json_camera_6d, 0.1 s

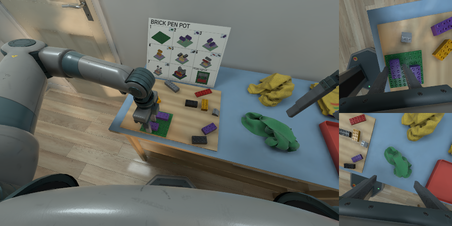R 439 2 394, 0 55 83, 100 6 -4, 128. L -84 54 602, 0 55 84, 28 -81 52, 48. Camera 567, 0 -55 -84
{"right": {"position": [0.439, 0.002, 0.394], "rotation": [0.071, -0.833, 0.549, 0.997, 0.059, -0.040], "gripper": 0.128}, "left": {"position": [-0.084, 0.054, 0.602], "rotation": [-0.961, -0.232, 0.152, 0.277, -0.806, 0.523], "gripper": 0.048}}

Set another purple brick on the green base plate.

{"right": {"position": [0.439, 0.002, 0.394], "rotation": [0.071, -0.833, 0.548, 0.997, 0.058, -0.041], "gripper": 0.128}, "left": {"position": [-0.088, 0.029, 0.583], "rotation": [-0.939, -0.288, 0.188, 0.344, -0.787, 0.513], "gripper": 0.048}}
